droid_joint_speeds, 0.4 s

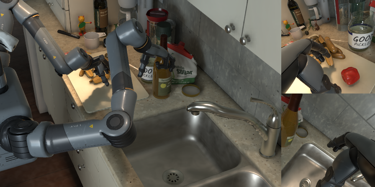R joints 90 52 -53 104 70 -96 66, 604 -58 1182, 0 0 -100, 100 0 0, 96, tips 17 -13 122, 29 106 124, 6 107 125, -13 40 67. L joints -32 143 36 142 65 -69 163, 511 208 1014, 42 -16 -89, -45 -89 -5, 74, tips 17 -2 124, 28 -92 125, 6 -92 125, -13 -40 67. Torso joints 600. Camera -5 -1255 2075, 33 73 -60, 91 -41 1

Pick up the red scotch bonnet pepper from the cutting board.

[0.00, 0.01, 0.00, 0.00, 0.00, 0.00, 0.00, 0.00, 0.000, 0.000, 0.000, 0.000, 0.000, 0.000, 0.000, 0.000, 0.000, 0.000, 0.000, 0.000, -1.18, -0.04, 1.07, -0.16, -0.23, -0.68, 0.29, 0.23, 0.000, 0.000, 0.000, 0.000, 0.000, 0.000, 0.000, 0.000, 0.000, 0.000, 0.000, 0.000, -0.001]
